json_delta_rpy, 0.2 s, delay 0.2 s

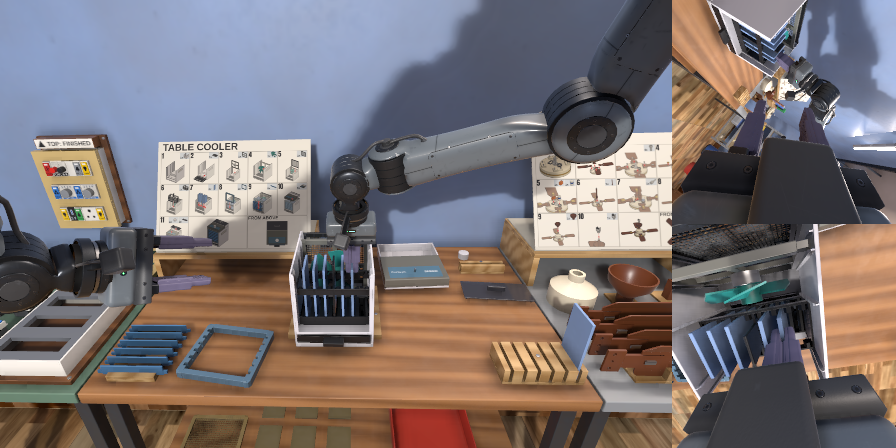R 456 -62 176, 14 -11 -98, -58 -81 1, 4. L 404 246 323, 14 -92 -35, 33 -29 90, 44. Base. Camera -100 330 608, 76 -48 -44, -55 -83 -3

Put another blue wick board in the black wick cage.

{"right": {"position": {"x": 0.4, "y": -0.1, "z": 0.5}, "grip": 0.15}}
